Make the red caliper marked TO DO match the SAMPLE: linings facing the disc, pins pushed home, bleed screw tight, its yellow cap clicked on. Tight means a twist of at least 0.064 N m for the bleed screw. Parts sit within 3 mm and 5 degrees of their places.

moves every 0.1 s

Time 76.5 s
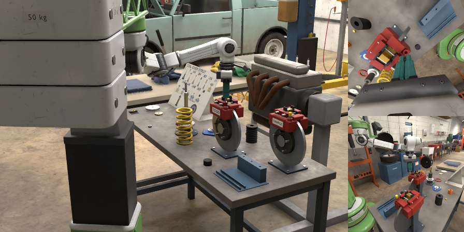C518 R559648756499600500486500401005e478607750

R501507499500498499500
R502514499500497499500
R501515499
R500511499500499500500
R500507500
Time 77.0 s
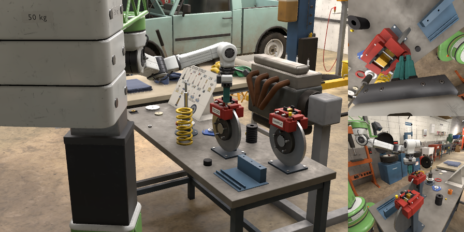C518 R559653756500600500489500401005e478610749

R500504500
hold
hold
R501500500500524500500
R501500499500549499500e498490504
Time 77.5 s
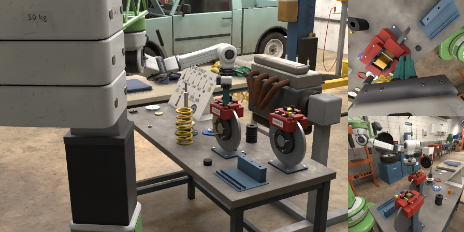C518 R559654756500600500476500403005e478610749

R501500499500559499500
R500500499500559500500
R500500499500559500500e499490503
R500500499500560500500
R500500499500560500500
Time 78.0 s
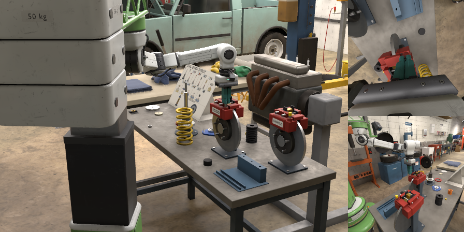C518 R559654756500600500403500477006e477605751

R500500499500559500500e499490503
R500500499500559500500
R499500499500559500500
R499500499500559500500e499493502
R499500499500559500500
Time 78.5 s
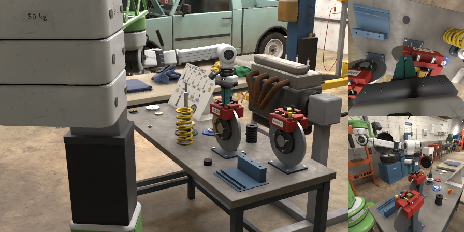C518 R559654756501600500435500576006e476601752

R499500500500559500500e500492502
R499499500500559500500
R499499500500559500500
R499499500501560500500e501491502
R499499500501560500500
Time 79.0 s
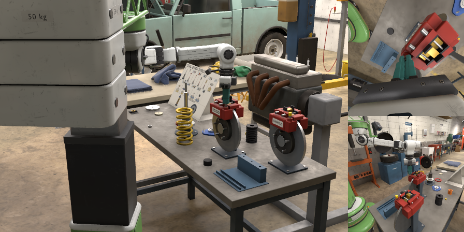C518 R559655756501600500538500592006e476597753

R499499501500559500500
R500499501500559501500e501495500
R500499501501559500500
R500499501501559500500e500494501
R500499501501559500500
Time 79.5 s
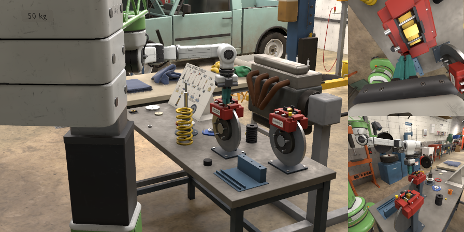C518 R559655756500600500600500508006e476595753

R500499501500559500500e501493501
R500499501500559500500
R500499500501559500500
R500499500501555500510e499494501
R501499500500535500507
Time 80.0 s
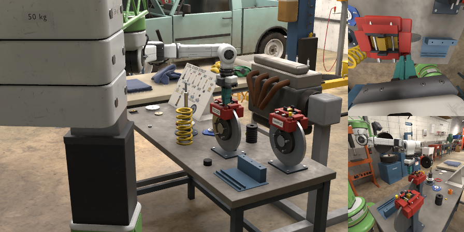C518 R559655756500600500554500416006e476592754

hold
hold
R500500500500496500500
R499500500500476500500
R499500500500454500500
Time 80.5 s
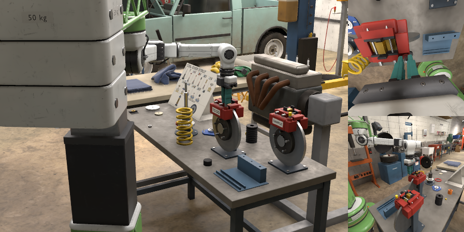C518 R559654756500600500557500418013e477592754

R500500500500443500500e499504499
R500500500500441500500
R500499499500441500500e499502500
R500500499500440500500
R500499500500440500500
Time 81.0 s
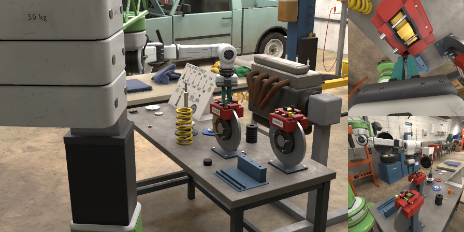C518 R559655756500600500599500512013e476595753

R500499500500441500500e500504499
R499500500500441501500
R500500499500441501500e501504499
R500500499500441500500
R500499500500441500500e500505499
